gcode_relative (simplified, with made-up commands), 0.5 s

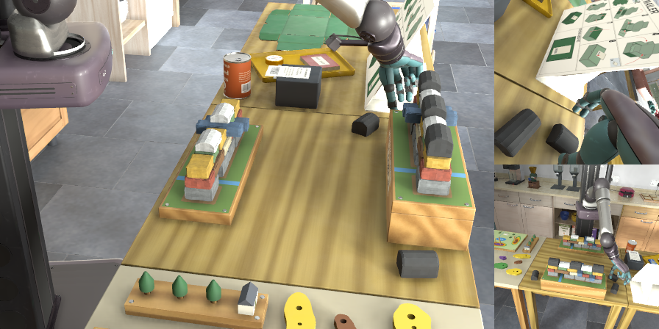R 757 48 67, 23 -14 -96, 53 85 0, 67, tips 15 6 124, 24 88 126, 6 88 125, -10 40 66, -21 39 60. Base. Camera 332 -1174 627, 7 87 -49, 100 -8 0

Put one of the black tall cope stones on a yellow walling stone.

G91 G1 X8.6 Y-5.2 Z-1.2 A-0.2 B0.0 C-0.1 S66.4
